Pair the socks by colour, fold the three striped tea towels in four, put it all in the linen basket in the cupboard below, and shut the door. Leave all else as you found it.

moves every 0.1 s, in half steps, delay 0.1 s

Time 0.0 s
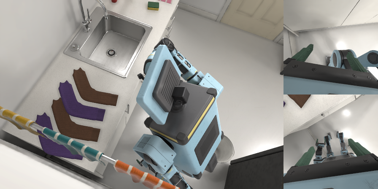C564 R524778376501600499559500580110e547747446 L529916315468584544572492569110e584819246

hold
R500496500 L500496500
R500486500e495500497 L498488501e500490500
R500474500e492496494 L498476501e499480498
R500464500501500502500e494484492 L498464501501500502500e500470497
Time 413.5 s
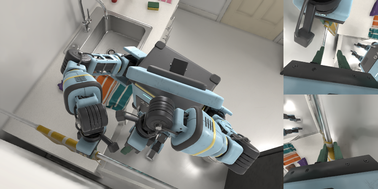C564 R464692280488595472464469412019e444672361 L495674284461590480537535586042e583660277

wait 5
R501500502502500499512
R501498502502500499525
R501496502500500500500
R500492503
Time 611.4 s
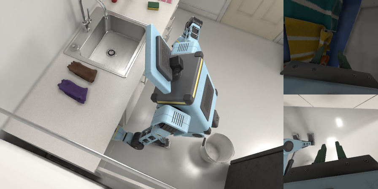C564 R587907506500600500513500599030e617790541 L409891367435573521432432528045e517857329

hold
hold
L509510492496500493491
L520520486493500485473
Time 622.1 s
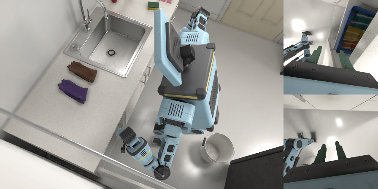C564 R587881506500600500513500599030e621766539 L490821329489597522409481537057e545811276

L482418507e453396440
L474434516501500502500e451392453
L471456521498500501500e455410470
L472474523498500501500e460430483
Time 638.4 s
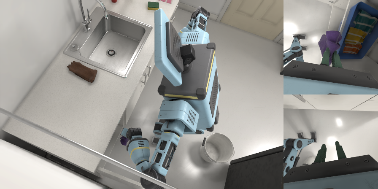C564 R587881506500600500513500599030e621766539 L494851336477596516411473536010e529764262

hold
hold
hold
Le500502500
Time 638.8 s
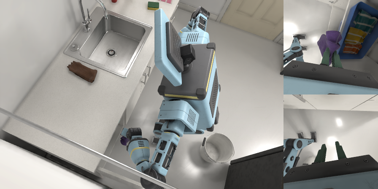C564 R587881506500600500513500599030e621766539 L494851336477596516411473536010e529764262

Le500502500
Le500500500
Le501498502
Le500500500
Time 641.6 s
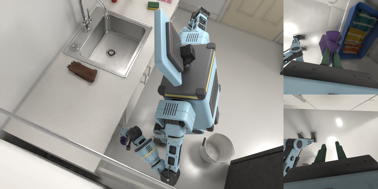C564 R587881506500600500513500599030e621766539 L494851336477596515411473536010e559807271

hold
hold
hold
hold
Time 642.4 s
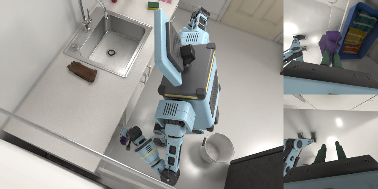C564 R587881506500600500513500599030e621766539 L494851336477596515411473536010e559807271

hold
hold
hold
hold
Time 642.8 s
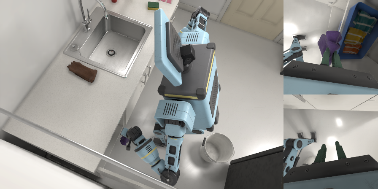C564 R587881506500600500513500599030e621766539 L494851336477596515411473536010e559807271

hold
hold
hold
hold
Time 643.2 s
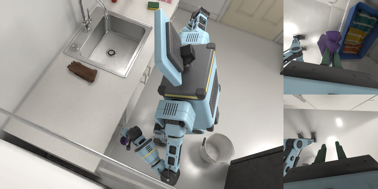C564 R587881506500600500513500599030e621766539 L494851336477596515411473536010e559807271

hold
hold
hold
hold
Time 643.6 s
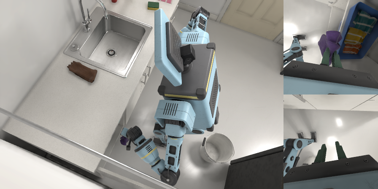C564 R587881506500600500513500599030e621766539 L494851336477596515411473536010e559807271

hold
hold
L494498499504500507500
L487496500506500516500
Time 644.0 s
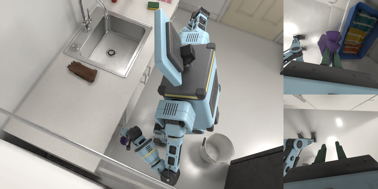C564 R587881506500600500513500599030e621766539 L493851336475595516411471536010e560807271

L480494498509498524500
L476492499510498528500
L473492499510500531500
L473490499511500532500
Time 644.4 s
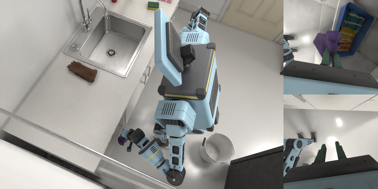C564 R587881506500600500513500599030e621766539 L488850335457587522419452533010e570809273

L475490498511498532500
L476490499510498531500
L476490499510498531500
L475488498511498532500
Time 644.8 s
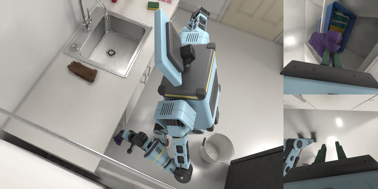C564 R587881506500600500513500599030e621766539 L483848335438573528432432528010e581811277

L476488496511498532500
L479488497511498530500e534506519
L483492498509498524500e523504515
L489494499506500516500
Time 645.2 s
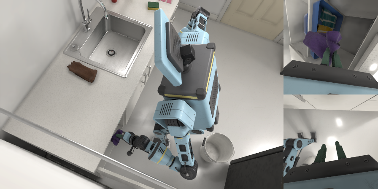C564 R587881506500600500513500599030e621766539 L478846334424556532448417521009e589812282

L494496499502500509500
hold
L501500502501500502500
L501500502
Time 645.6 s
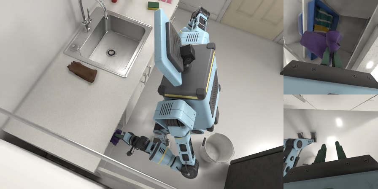C564 R587881506500600500513500599030e621766539 L478845334422553533451415520009e590812282

L500500500
hold
hold
R502508499e498506501 L500508500e505516512
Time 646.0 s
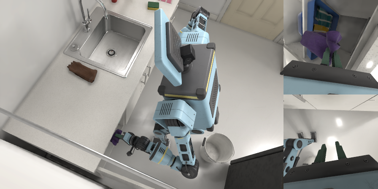C564 R587881506500600500513500599030e621766539 L478845334422553533451415520009e590812282

R504520499e496518501 L500522500e512536524
R504534499e493532504 L502536499500500500500e515550531
R500544500500500500500e494544502 L502546499e514556533
R500552500e497552500 L500550500e511556530
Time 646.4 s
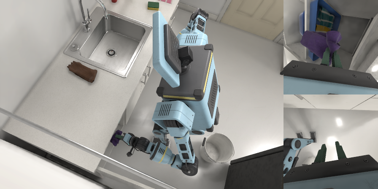C564 R588888506500600500513500599030e620773540 L478853334422553533451415520009e593822288

R500548500e497548500 L498546501e508552525
R500542500e494540502 L500542500e505548519
R498538501500500500500e493538504 L500540500e504546515
R498542501e494540502 L498540501e504546517
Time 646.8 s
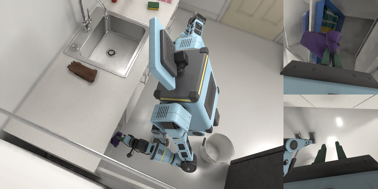C564 R588898506501600500513500599030e619782540 L478863334422553533451415520009e594832293

R497544500e494542502 L498540501e504546517
R496542501e494542502 L500540500e505546519
R498536501e490532503 L497534500e505546519
R500524500e487520506 L497522500e503540516
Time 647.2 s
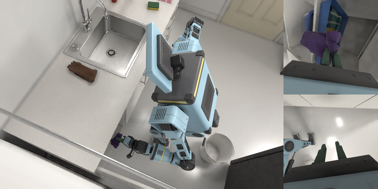C564 R587908506501600500513500599030e618791540 L478872334422553533451415520009e595843297

R496508501501500502500 Le503522513
hold
hold
hold
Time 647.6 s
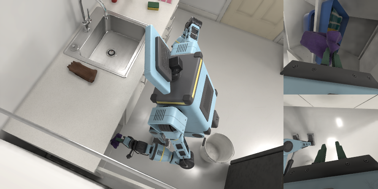C564 R587909506500600500513500599030e617792541 L478873334422553533451415520009e595846298

hold
hold
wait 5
L486486493504500507500
L470472486506500516500
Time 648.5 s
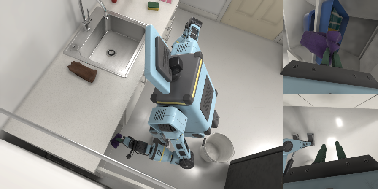C564 R587909506500600500513500599030e617792541 L477872334422553533451415520009e595845298

L454458479508498522500
L442452477510498525500
L437454480512500527500
L436460483510500528500
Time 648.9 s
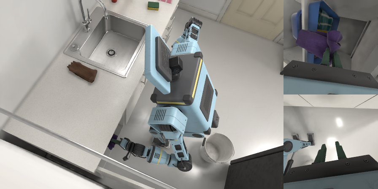C564 R587909506500600500513500599030e617792541 L466863330414537535466407514009e587845292

L437474490510498525500
L438486497508498519500
L434492502504500515500
L431496505503500510500
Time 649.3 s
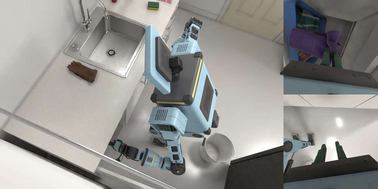C564 R587909506500600500513500599030e617792541 L452858328409520537482402507009e575848289

L428498507504500507500
L428500510504500507500
L428500513504500507500
L427500516502500506500
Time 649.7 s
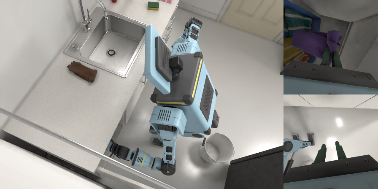C564 R587909506500600500513500599030e617792541 L436858330408513537488401505009e559851290

L428498520502500506500
L431500523502500506500
L435500525
L436502527
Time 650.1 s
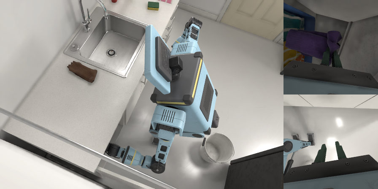C564 R587909506500600500513500599030e617792541 L421858335408508538492400503009e544853294

L435504528
L434504526499500498500
L434504526
L435506528
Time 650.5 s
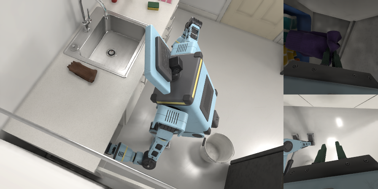C564 R587909506500600500513500599030e617792541 L406859341408509538492400504009e529853300

L435506528
L436506527
L448504519499500498500
L465502511
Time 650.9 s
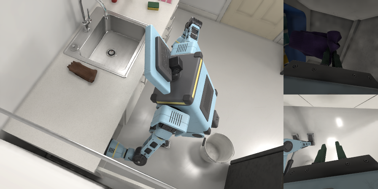C564 R587909506500600500513500599030e617792541 L392860347408509538492400504009e515849304

L484502506
hold
hold
hold
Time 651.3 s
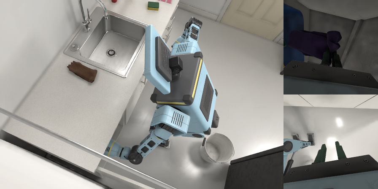C564 R587909506500600500513500599030e617792541 L389860348408510538491401504009e513847305

hold
hold
L501498502
hold
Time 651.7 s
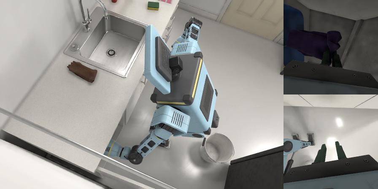C564 R587909506500600500513500599030e617792541 L389860348408510538491401504009e513848305

L501500502
hold
hold
hold
